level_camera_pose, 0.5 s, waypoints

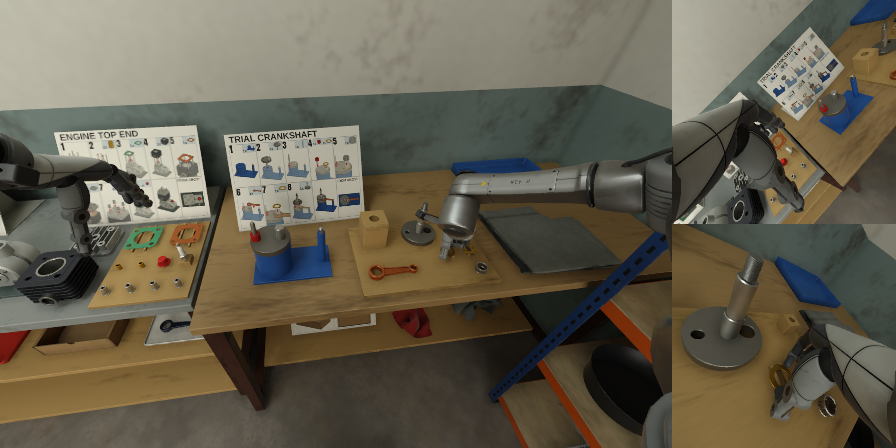R 330 608 568, -1 100 0, 67 1 74, 20, tips 15 25 122, 17 74 123, 7 47 76, -11 44 68. L -360 307 349, 0 100 0, -15 0 -99, 104, tips 9 10 133, 25 -112 135, 6 -113 135, -11 -113 131. Base. Camera 631, 0 66 75, 100 0 0
R582652392499600500567501574020t500500500i500500500m500500500r500500500 L410577337500600500485500401104t500500500i500500500m500500500r500500500 B500500500

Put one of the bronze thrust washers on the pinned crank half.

R583645392499600500567501574016t500502500i501497500m500501496r500501496
